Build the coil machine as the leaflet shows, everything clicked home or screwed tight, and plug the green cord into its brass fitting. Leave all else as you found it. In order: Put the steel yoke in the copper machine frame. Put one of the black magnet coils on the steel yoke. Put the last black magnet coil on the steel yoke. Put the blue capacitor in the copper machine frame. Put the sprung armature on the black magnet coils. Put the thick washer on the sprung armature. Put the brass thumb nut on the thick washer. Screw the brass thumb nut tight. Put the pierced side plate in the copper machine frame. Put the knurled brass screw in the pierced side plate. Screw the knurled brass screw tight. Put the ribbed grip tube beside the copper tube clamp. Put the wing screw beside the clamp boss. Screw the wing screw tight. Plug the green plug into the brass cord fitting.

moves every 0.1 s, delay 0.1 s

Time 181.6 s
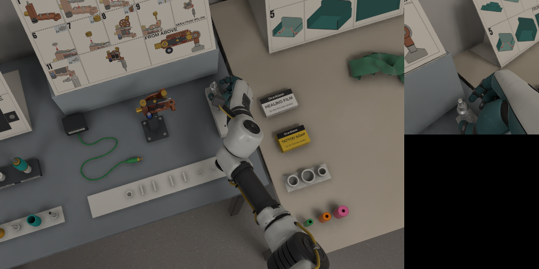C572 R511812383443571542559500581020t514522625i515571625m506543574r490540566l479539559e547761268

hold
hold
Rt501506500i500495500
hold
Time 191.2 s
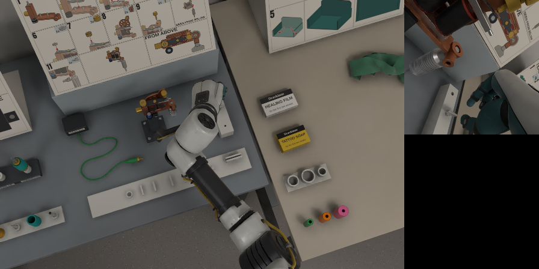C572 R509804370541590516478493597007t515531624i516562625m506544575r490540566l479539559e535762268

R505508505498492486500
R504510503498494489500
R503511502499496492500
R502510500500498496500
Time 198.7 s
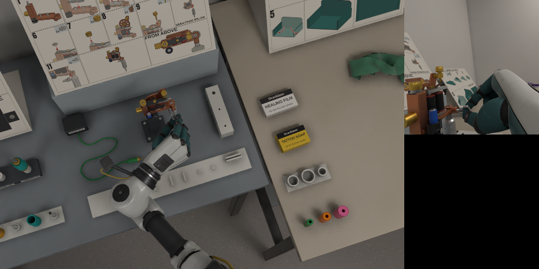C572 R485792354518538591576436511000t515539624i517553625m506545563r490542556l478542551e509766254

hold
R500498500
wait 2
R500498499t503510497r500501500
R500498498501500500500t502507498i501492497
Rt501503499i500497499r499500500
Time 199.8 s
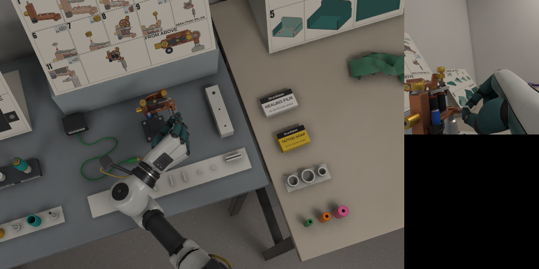C572 R485792354518537591576436511000t515537624i517556625m506545563r490542556l478542551e509766254

Rt500485500i498516500m500499504r500498506l500499503
Rm500499508r500500505l501498506
Rt500497500m500500506r500500503l500499503
Rm500500506r500500502l501498503
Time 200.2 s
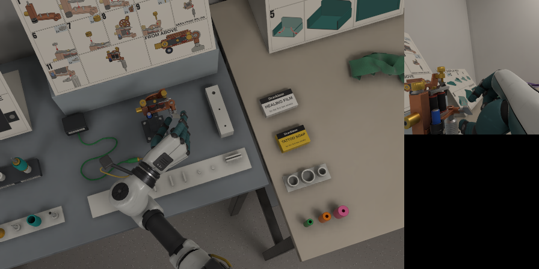C572 R485792354518537591576436511021t515522624i515572625m506543569r490541562l479540555e509766254

R500499498499500500500m500500502r500500502l501499503
R500501499496498499500m500500502r500500502
R499504499494496498500r500500502l500500502
R498507499495497498500r500500502
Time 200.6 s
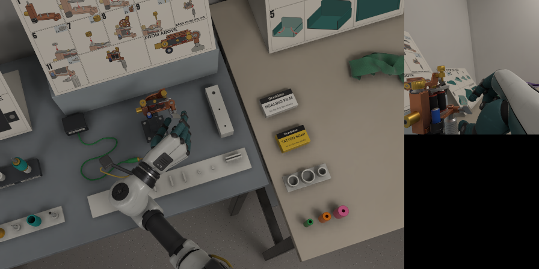C572 R485793354517540590575436514022t515521624i515572625m506543573r490541564l479539559e510767253

R498509498
R496509498r500500501
R495509497
R492508496
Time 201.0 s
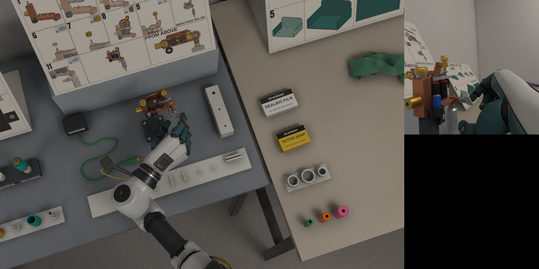C572 R484797354516543589574435518022t515521624i515573625m506543574r490541566l479539559e508766254

R489507495
R487501495
R487496495i500498500
R488491495i501496500
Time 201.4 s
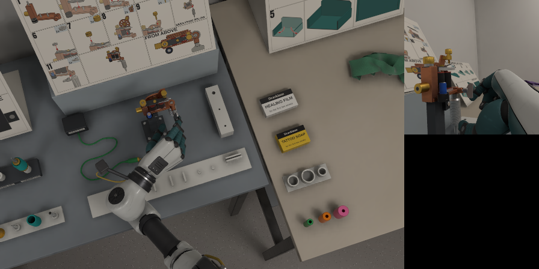C572 R480800353517543589574435517023t515521624i514575625m506544574r490541566l479539559e503764255

R490487496
R496484499i501497500
R502484501
R508486502
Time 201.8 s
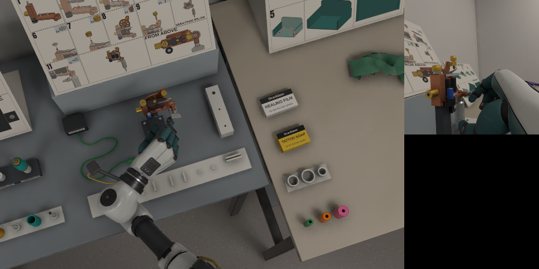C572 R477795352516543589574435518021t515521624i515570625m506543574r490541566l479539559e504765253

R511489502i500501500
R513495503i500502500
R513500503i500503500
R512505502i499505501
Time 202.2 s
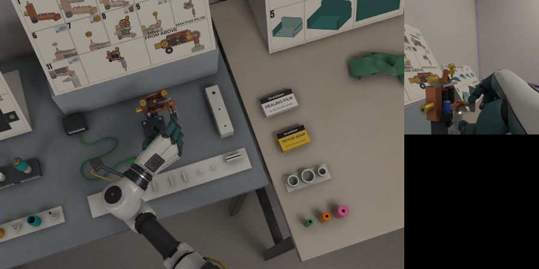C572 R480793353516543589574435518019t515521624i516568625m506543574r490541566l479539559e508767253

R509509501i499505501
R504512500
R498512499
R493510497
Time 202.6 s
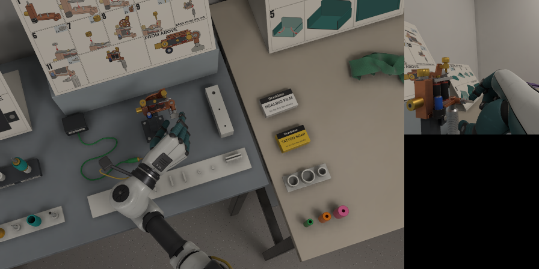C572 R484797354516543589574435518023t515522624i515575626m506544574r490541566l479539559e508766254

R489506495
R487501494i500498499
R487496494i500497499
R488491495i500496499
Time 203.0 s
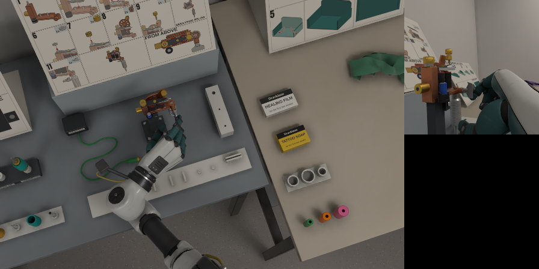C572 R480800353517543589574435518023t515522624i514576626m506544574r490541566l479539559e503764255

R490486496i501496499
R495483499i501496500
R501484500
R507487502
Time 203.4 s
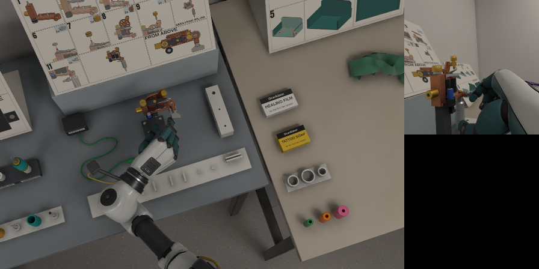C572 R477795352516543589574435518021t515521624i515570625m506543574r490541566l479539559e503765253

R511490503
R513494503i500502500
R514500502i500504501
R512505502
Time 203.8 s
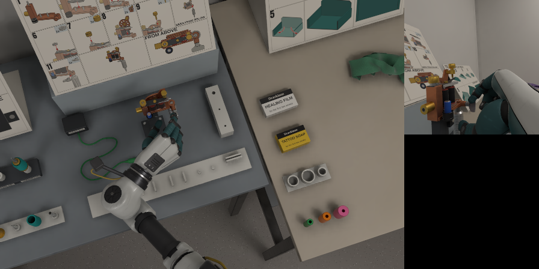C572 R480793353516543589574435518019t515521624i516567624m506543574r490541566l479539559e508767253

R510510502i499506501
R503512500
R498512498
R492509496
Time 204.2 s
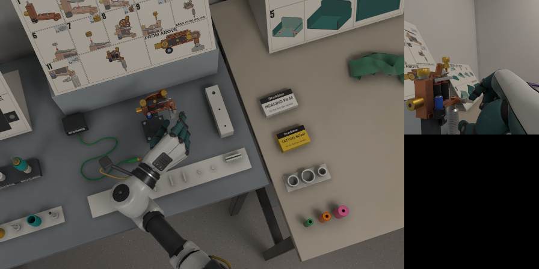C572 R484797354516543589574435518023t515522624i515575626m506544574r490541566l479539559e507766254

R489506496
R487502495i500498500
R487496495i500496500
R488491495
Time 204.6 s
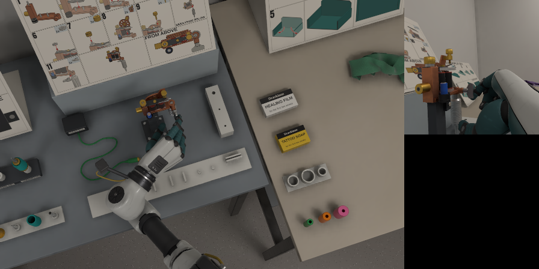C572 R480800353517543589574435517024t515522624i514577626m506544574r490541566l479539559e503763255

R490486496i501494499
R495483498i501495499
R501484500
R507486502
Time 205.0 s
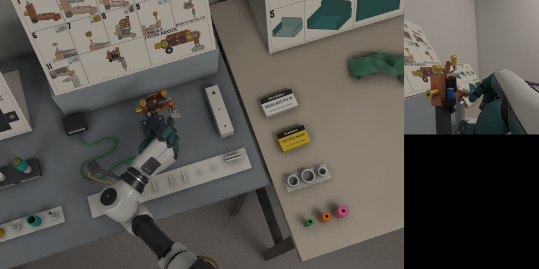C572 R477795352516543589574435518020t515521624i515570625m506543574r490541566l479539559e503765253

R511490503i500501501
R513494503i500502501
R513500502i500503501
R512505502i500506501
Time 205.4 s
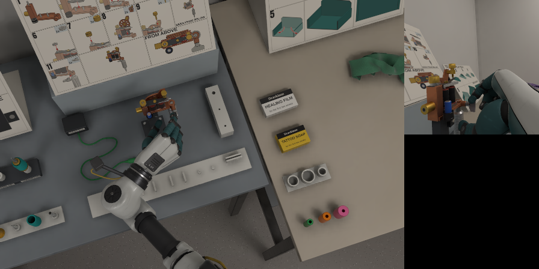C572 R480792353516543589574435518019t515522624i516567625m506543574r490541566l479539559e508767253

R510509502i499506501
R504510501
R499510499i499502500
R495507497i500500499
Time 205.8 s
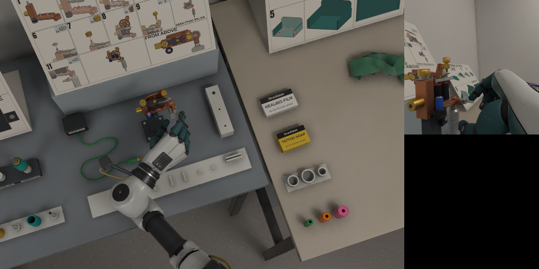C572 R484796355517543589574435518023t515522624i515575626m506544574r490541566l479539559e508766254

R494506496i500497499
R495503497i500494499
Ri501490499
Ri501488499
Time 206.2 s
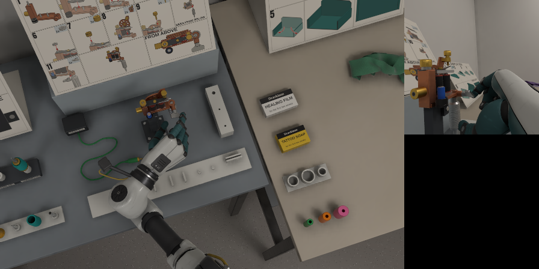C572 R482799354517543589574435517026t515521624i514581626m506544574r490541566l479539559e506765255

Ri501486499
Ri501485498
Ri502484498
R497499497i502483498
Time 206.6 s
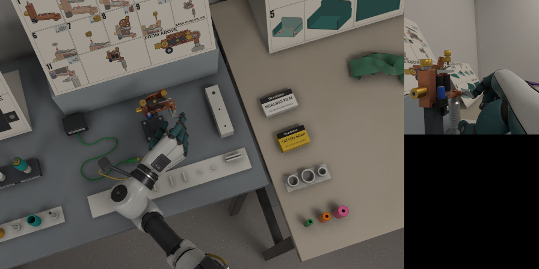C572 R483799354517543589574435517025t515521624i514579626m506544574r490541566l479539559e506765255

Ri502482498
Ri502482497
Ri502482497
Ri502482497
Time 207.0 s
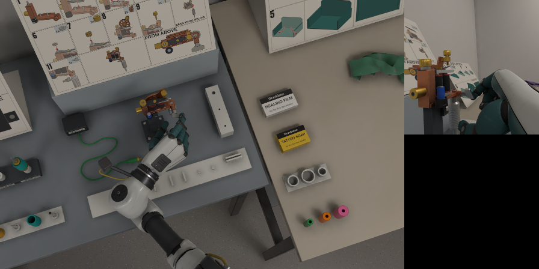C572 R483799354517543589574435517024t515521624i514576626m506544574r490541566l479539559e506765255

R495500497i503481497
Ri503481496
Ri503480496
Ri503479496
R494500497
Ri502478495
Ri502477495
hold
Ri501497500
Rt500496501i501502501
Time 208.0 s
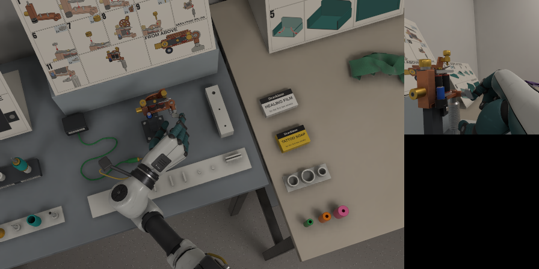C572 R483799354517543589574435517023t515521624i514576626m506544574r490541566l479539559e505764255

Rt499486502i500512501
Rt500475501i501519499
Rt500472498i501520497
R501498499t501480497i501516497
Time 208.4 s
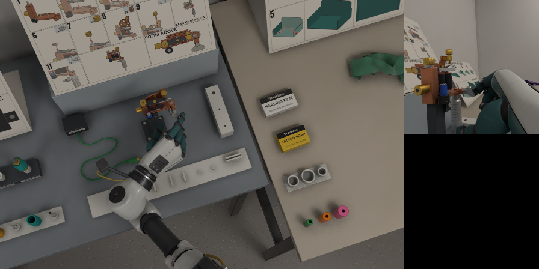C572 R481799354516543589574435518051t515503626i515594626m506544574r490541566l479539559e505764255

hold
hold
hold
R501498494
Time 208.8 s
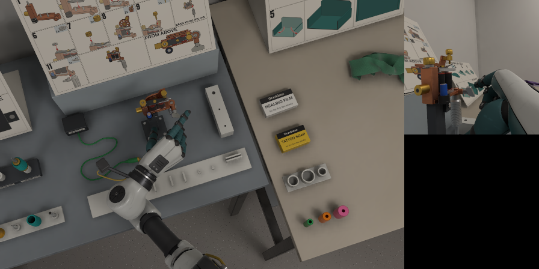C572 R481799354516543589574435518071t515488623i515606624m506544574r490541566l479539559e505764255

R503498490t500510501i500495502
R503499484497498499500t500516501i500489502
R503500481495496497500t500514499i500489501
R500503479491493494500t500510494i500488497
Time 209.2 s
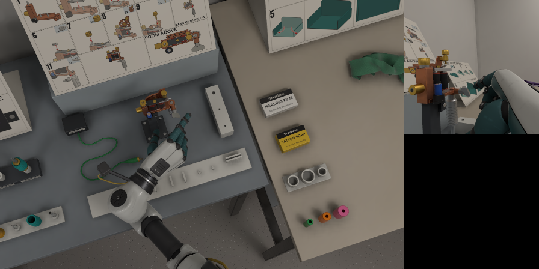C572 R482799350515545588573435521055t516500624i515597626m506544574r490541566l479539559e510769249

R498504481488491492500t500511487i500490491
R496504483485490491500t500511484i500486482
R495504484485490491500t501511488i501489486
R493505486485489491500t501512494i501490492
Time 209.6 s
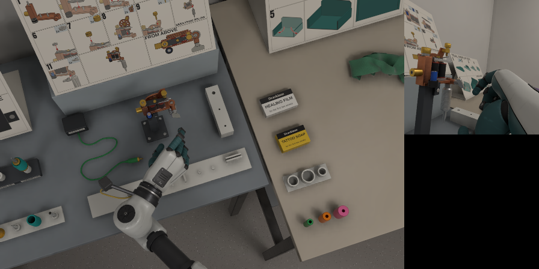C572 R481802343511559580562433541032t516515610i515580612m506544574r490541566l479539559e518774240

R493506487485489491500t501509498i502490498
R493506489485489491500t500504499i501494499
R492506490485490491500t500502500i501494500
R491506492485489491500t500498500i500499500
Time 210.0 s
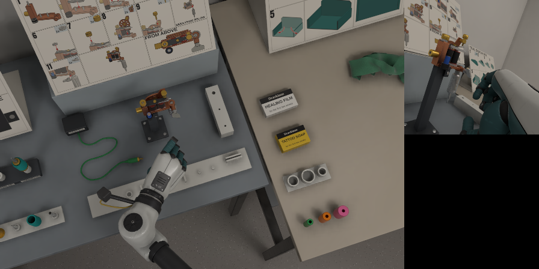C572 R479806338508573568547437562018t517524606i517570608m506544574r490541566l479539559e521776234

R490506493485489491500t500498499i500497499m500500499r500500499l500501499
R489507495485489491500t500502500i500498500m500500501r500500501l500501500
R488507496485489491500t500504500l500500501
R486507498485489491500m500500501r500500501
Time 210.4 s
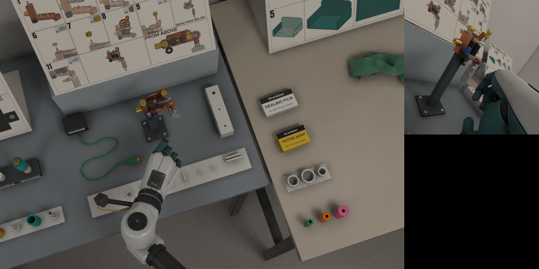C572 R475809335509585552529448580016t517524606i517567608m506543574r490540566l478539559e520776233

R486508499485490491500t500500499i500498499
R484508501485489491500t501502499i501496499m500500498r500500498l500500498
R483509502484489491500t500499500i500499500m500500499r500500499l501500500
R481510503485489491500t500503499i500498499m500500499r500500499l501500499
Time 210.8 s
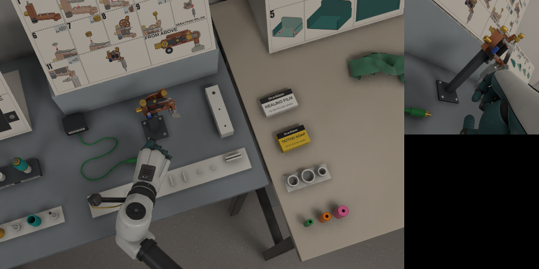C572 R469814334513593535510463592012t517527606i518564607m506543574r490540566l478539559e515774237

R480510505485489491500t500501501i499502501m500500501r500500501l500500501
R480511505485489491500
R480510506485489491500
R482511505487490492500i500501500
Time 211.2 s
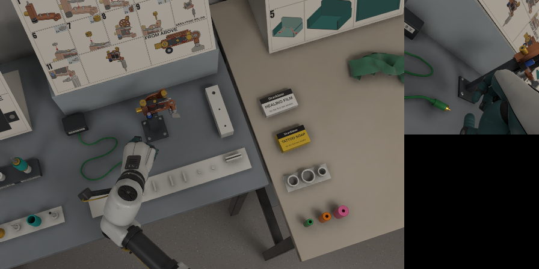C572 R461819336521596518492484598011t517528607i517565608m507543574r490540566l478539560e506769245

R484510505489492494500
R489512503492494496500
R493512501495496497500
R498509499
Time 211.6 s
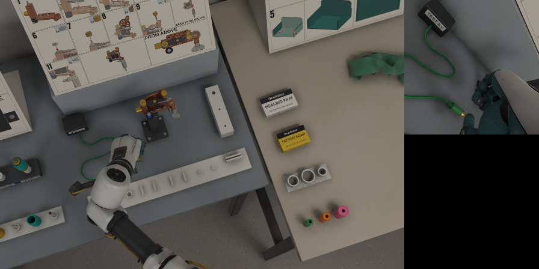C572 R456824337528596507481499598012t517528607i517566608m507543574r490540566l478539560e499764251

hold
hold
hold
R500506499
